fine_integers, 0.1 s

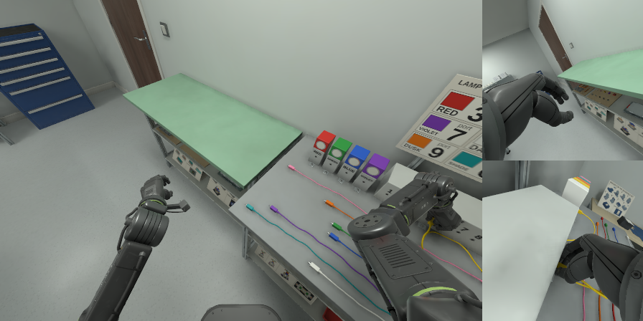R 402 -655 905, 18 -18 -97, -71 -71 0, 7, tips 10 30 104, 20 50 105, 5 51 105, -9 36 47, -18 35 43. L 459 234 1015, 52 -2 -85, -75 -48 -45, 21, tips 12 -23 104, 19 -57 106, 6 -56 105, -9 -34 56, -18 -32 50. Base. Head 0 48. Camera 128 1 1513, 67 0 -74, 0 -100 0
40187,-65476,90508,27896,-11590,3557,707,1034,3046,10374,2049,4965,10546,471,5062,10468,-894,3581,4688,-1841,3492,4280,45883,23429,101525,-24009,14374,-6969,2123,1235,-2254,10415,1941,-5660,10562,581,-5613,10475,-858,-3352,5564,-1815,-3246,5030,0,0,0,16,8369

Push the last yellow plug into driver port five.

40129,-65438,90387,27914,-11548,3561,825,1021,2986,10360,2044,5065,10547,477,5163,10467,-865,3566,4694,-1806,3490,4278,46126,23313,101437,-24010,14382,-6936,2146,1247,-2251,10419,1941,-5656,10563,582,-5599,10469,-864,-3350,5561,-1789,-3241,5029,22,-16,8,16,8369
